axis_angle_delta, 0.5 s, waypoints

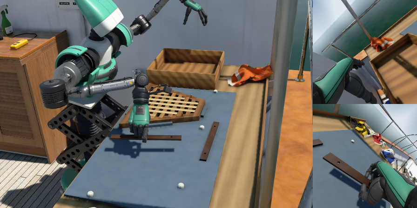R 484 -448 915, -1 -2 -100, 24 -97 1, 10, tips 18 29 106, 18 64 108, 7 44 65, -10 42 57, -22 41 52. L 462 473 1102, 0 0 -100, -100 0 0, 96, tips 15 12 123, 21 -106 124, 4 -106 125, -12 -107 122, -28 -104 102. Base. Camera 923 -1483 1677, -31 82 -48, 95 32 -6

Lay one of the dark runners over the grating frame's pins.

right position: -1.0 16.3 0.1; rotation: 0.00 0.15 0.99 8.8; gripper: 0.0; thumb: 0.0 0.2 -0.2; index: 0.1 -0.5 -0.2; middle: 0.0 0.0 0.0; ring: 0.0 0.0 0.1; little: 0.1 -0.1 0.1
left position: 0.0 0.0 0.0
base: 0.0 0.0 0.0
